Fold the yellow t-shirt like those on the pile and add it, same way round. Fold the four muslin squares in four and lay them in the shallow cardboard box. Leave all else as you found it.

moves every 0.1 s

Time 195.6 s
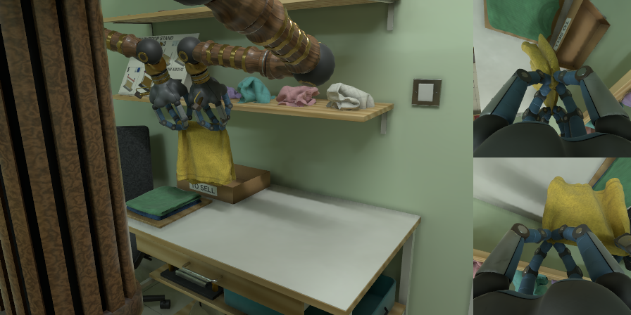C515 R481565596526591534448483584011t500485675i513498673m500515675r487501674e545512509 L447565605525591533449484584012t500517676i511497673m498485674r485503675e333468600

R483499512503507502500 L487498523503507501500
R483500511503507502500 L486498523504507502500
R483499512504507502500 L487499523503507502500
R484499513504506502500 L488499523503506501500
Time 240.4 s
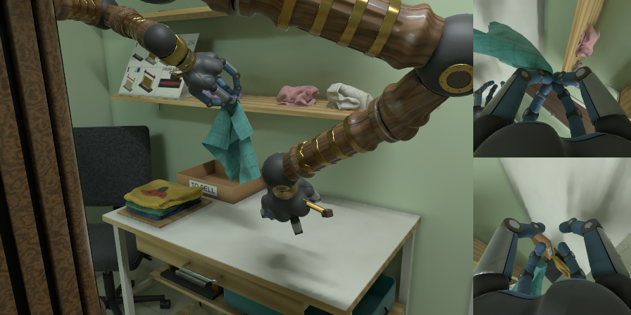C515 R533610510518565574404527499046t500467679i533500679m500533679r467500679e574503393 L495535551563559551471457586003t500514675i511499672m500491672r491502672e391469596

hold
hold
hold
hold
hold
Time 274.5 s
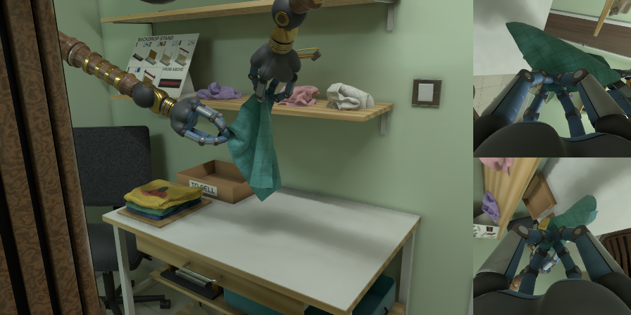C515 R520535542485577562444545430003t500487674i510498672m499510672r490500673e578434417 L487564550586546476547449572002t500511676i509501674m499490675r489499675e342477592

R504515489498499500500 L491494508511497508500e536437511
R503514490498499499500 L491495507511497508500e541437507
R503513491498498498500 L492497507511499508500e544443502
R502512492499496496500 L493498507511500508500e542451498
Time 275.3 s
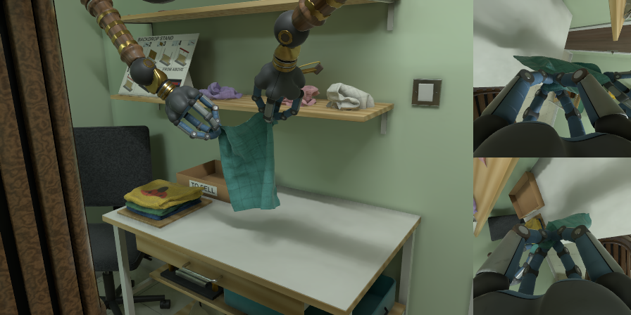C515 R523548535489581558460550423003t500487674i510498672m500510673r490500673e579437418 L480563558573568495560439552002t500511675i509501674m500490675r489498675e371434593

R499512494499492490500t500514491i480502486 L494499506511505506500e524477492
R499511495499493490500 L495499505511505506500e524478492
R499511495500493490500 L495499506512504506500e524480491
R499511495500492490500 L496499506512504506500e524482491
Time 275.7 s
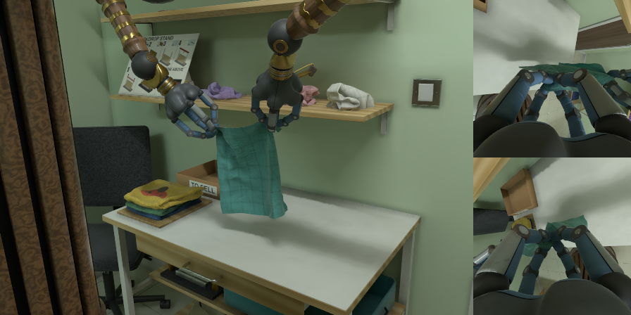C515 R523553533495582557478555419003t500487674i510497672m500510673r490500673e579439422 L478563561566575503569438537002t500511675i509501674m500489675r489498675e380424590

R499511494499492489500m500479485 L497499505511504506500e524484491
R498510495499492489500 L496499505511504506500e523485491
R498510496500492490500 L496499504512504506500e523488491
R498509497500492490500 L497499504512504506500e523489491
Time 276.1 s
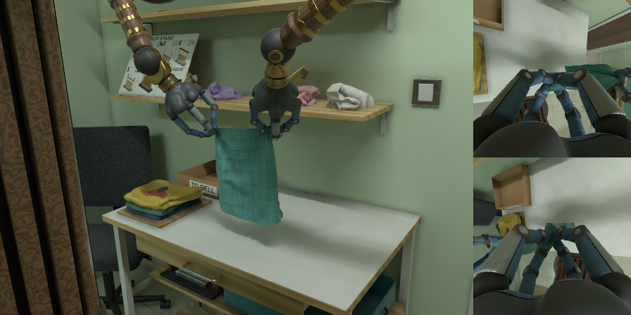C515 R523558531501583556497556417003t500487674i510497672m501510673r490501673e579441427 L476563564560579512576439521002t500511676i509501674m500489675r489498675e389418586

R499509496500493491500 L498499504510504506500e518492493
R498507497500494492500 L499499504509503505500e515495495
R498505498500495493500 L499499502508503503500e513498496
R498504499499497495500 L498499501505502502500e508500498
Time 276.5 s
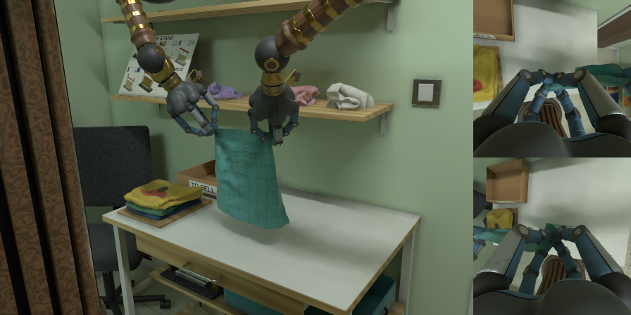C515 R523562530506582557513556418003t500487674i510497672m501510673r491501673e579443431 L476563566555581520582443509002t500511676i509501674m500489675r489498675e395415584

R498502499499498498500 L499499500503501502500
R498500499500499499500
R499499499
hold
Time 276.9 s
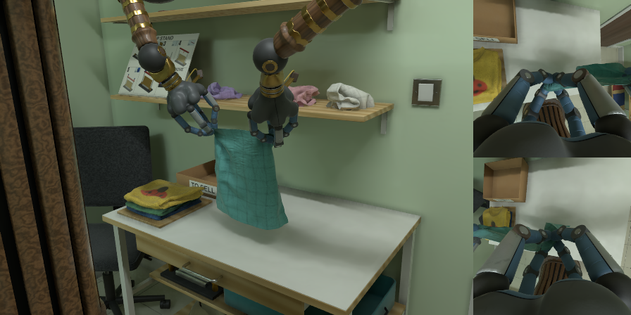C515 R523563530507582557515555418003t500487674i510497672m501510673r491501673e579443432 L476563567553582521583444507002t500511676i509501674m500489675r489498675e397415583

hold
hold
L498500499
R498499500
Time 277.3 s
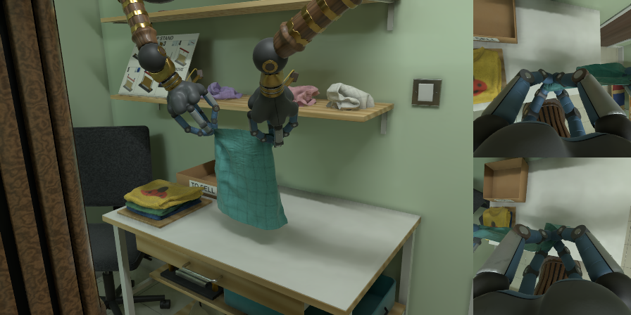C515 R523563530507582557515555418003t500487674i510497672m501510673r491501673e578443432 L476563566553582521583444507002t500511676i509501674m500489675r489498675e397415583

L498500499
hold
hold
hold
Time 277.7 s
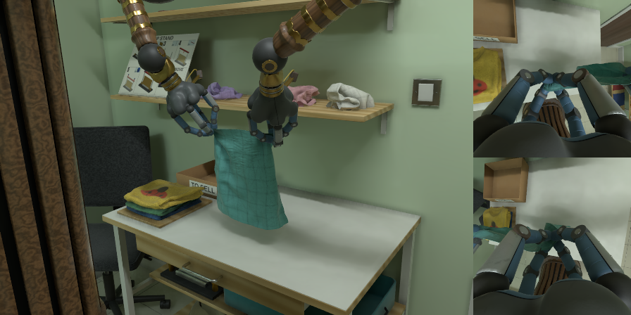C515 R523563530507582557515555418003t500487674i510497672m501510673r491501673e578443432 L475563566553582521583444507002t500511676i509501674m500489675r489498675e397415583

hold
hold
hold
R499506499 L499505500e495512507
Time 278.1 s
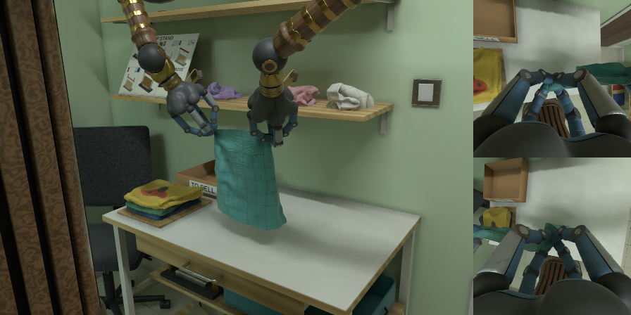C515 R523563530507582557515555418003t500487674i510497672m501510673r491501673e578443432 L475563566553582521583444507002t500511676i509501674m500489675r489498675e397415583

R499513500 L500512500e493522512
R499519501 L500519501e493530515
R500522502 L501522501500500499500e491536516
R500523502501500500500 L501522501e488536516
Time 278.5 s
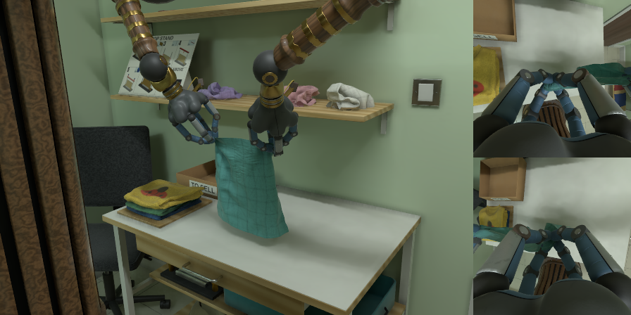C515 R523571531507582557515555418003t500487674i510497672m502510673r491501673e580451434 L476571567553582521583444507002t500511676i509501674m500489675r489498675e393427590

R500521502 L501520503e486536514
R503518503 L503518504e486534512
R505516506501500499500 L505517506501500499500e488533510
R508514510 L508515510e488531508
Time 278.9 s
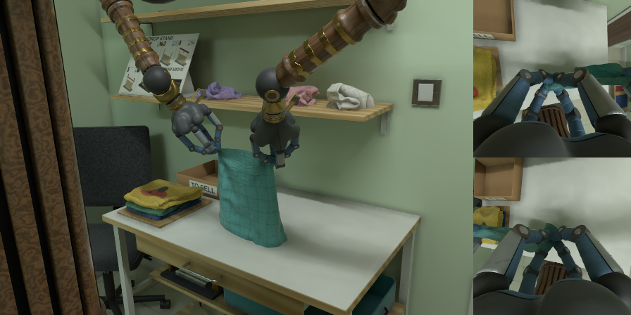C515 R525580533507582557515556419003t500487674i510497672m501510673r491501673e580460434 L478579569554581522582444506002t500511676i509501674m500489675r489498675e387442595

R511513514502500499500 L511514515502500499500e488529507
R512513517 L513512517502500498500e490529505
R514513518501500499500 L513512518e490528504
R514512517501501499500 L514512517501500498500e493527503
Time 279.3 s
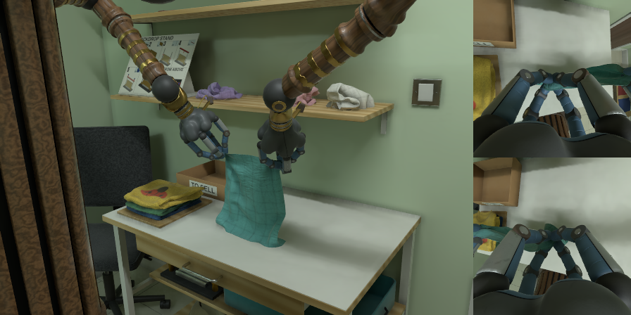C515 R531586541508580559516557420003t500487674i510497672m501510673r491501673e580465437 L484586577555580523582442506002t500511676i509501674m500489675r489498675e382454597

R513513516502501499500 L513513516e500524501
R512514515 L511514515502499499500
R511515513502500499500 L511514513502499498500
R510515512502500498500 L511515513502500498500
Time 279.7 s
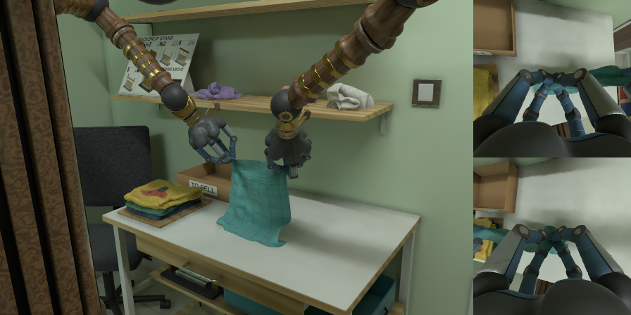C515 R536592548509579561516559421003t500487674i510497672m501510673r491502673e579472440 L490592584556579525580441505002t500511676i509501674m500489675r489498675e382463597

R509516512502500498500 L510516512502500499500
R509516513 L509516512502500499500
R510516512502501499500 L509517512502500498500
R510517511502501498500 L509517512
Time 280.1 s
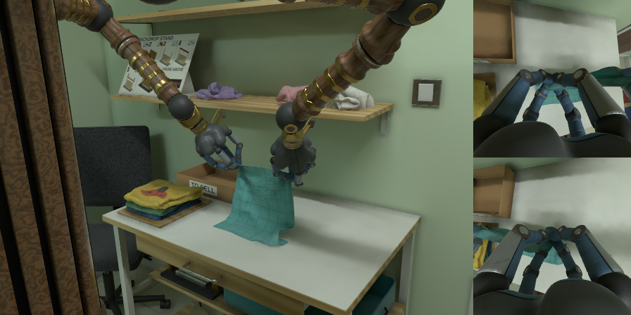C515 R541600554511577562517560422003t500487674i510497672m501510673r491502673e577479443 L494600590558577527579439503002t500511675i509501674m500489675r489498675e385471597

R509517511502500498500 L509517512502499499500
R509517511502500499500 L509517511502499498500
R509518511502500499500 L508517510
R507516510502501499500 L507516510502500499500
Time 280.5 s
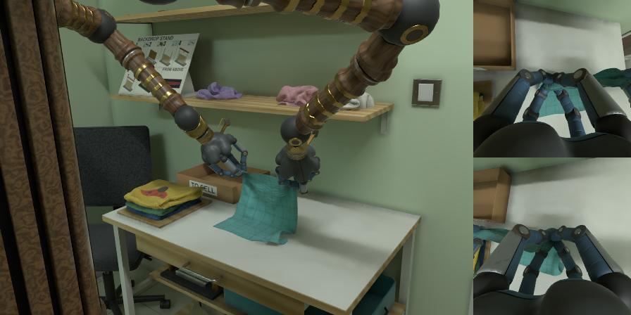C515 R545609560512576564518562424003t500487674i510497672m501510673r491502673e575487445 L499608596559575529578438503002t500511675i509501674m500489675r489498675e387480596

R506514508 L506514508502500499500
R505510505501500499500 L504510506
R502506503501500499500 L502507503501500499500
R501502501501500499500 L501503501
